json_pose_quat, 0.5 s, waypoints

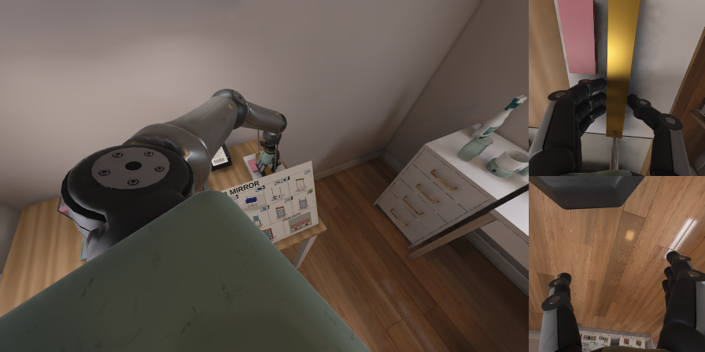R 92 -351 487, 0 -12 -99, 100 4 -1, 126, tips 0 -79 143, 23 77 145, 0 78 144, -23 78 145. L 536 520 808, -4 3 -100, 95 -32 -5, 29, tips 0 24 144, 23 -24 146, 0 -23 147, -23 -23 146. Base. Head 49 53. Camera 103 57 1602, 40 45 -80, 75 -66 0
{"right": {"position": [0.092, -0.351, 0.487], "rotation": [0.040, 0.693, 0.718, -0.043], "gripper": 0.126, "thumb": [0.000, -0.079, 0.143], "index": [0.023, 0.077, 0.145], "middle": [0.000, 0.078, 0.144], "ring": [-0.023, 0.078, 0.145]}, "left": {"position": [0.536, 0.520, 0.808], "rotation": [0.026, -0.813, -0.582, 0.009], "gripper": 0.029, "thumb": [0.000, 0.024, 0.144], "index": [0.023, -0.024, 0.146], "middle": [0.000, -0.023, 0.147], "ring": [-0.023, -0.023, 0.146]}, "base": [0.000, 0.000, 0.000], "head": [0.849, 0.921]}

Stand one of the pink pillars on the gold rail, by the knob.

{"right": {"thumb": [0.000, -0.080, 0.143]}, "left": {"position": [0.535, 0.521, 0.819], "gripper": 0.044, "thumb": [0.000, 0.032, 0.145], "index": [0.023, -0.031, 0.147], "middle": [0.000, -0.031, 0.147], "ring": [-0.023, -0.031, 0.146]}, "head": [0.847, 0.921]}
